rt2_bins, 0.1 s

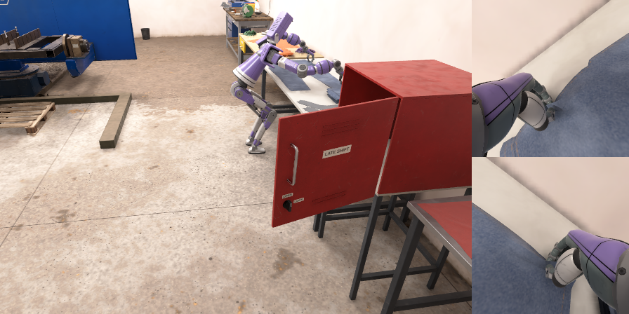R 686 -425 813, -2 0 -100, 100 0 -2, 0, tips 17 47 117, 21 60 122, 4 63 122, -12 69 122. L 663 403 813, -3 0 -100, -100 -1 3, 0, tips 17 -47 116, 20 -61 122, 4 -64 122, -12 -70 122. Base. Camera -667 -3188 1742, 12 86 -50, 99 -14 0

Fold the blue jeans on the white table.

0 127 128 127 128 128 128 255 127 123 131 128 130 129 128 129 128 128 127 128 127 128 127 128 128 128 255 127 132 131 128 127 130 128 127 130 128 129 128 128 128 128
